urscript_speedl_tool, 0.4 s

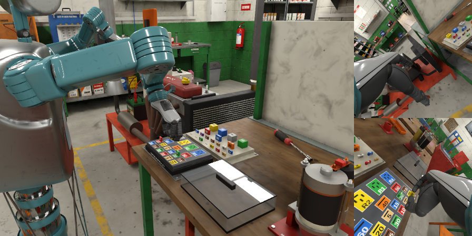R -24 385 802, 0 100 0, 52 0 -85, 6, tips 18 31 107, 18 61 108, 7 43 65. L -239 192 1179, 0 100 0, -87 0 -49, 96, tips 15 12 123, 21 -106 124, 4 -106 125. Base. Camera 480, -1 36 93, 100 2 0

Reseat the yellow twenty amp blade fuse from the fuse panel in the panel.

speedl(in_tool([0.018, 0.111, -0.034, -0.02, 0.00, -0.66]), a=5) # right
rq_move(255) # right
set_thumb([0.000, 0.000, 0.000]) # right
set_index([0.000, 0.000, 0.000]) # right
set_middle([0.000, 0.000, 0.000]) # right
speedl(in_tool([0.000, 0.000, 0.000, 0.00, 0.00, 0.00]), a=5) # left
rq_move(0) # left
set_thumb([0.000, 0.000, 0.000]) # left
set_index([0.000, 0.000, 0.000]) # left
set_middle([0.000, 0.000, 0.000]) # left
set_base([0.000, 0.000, 0.000])
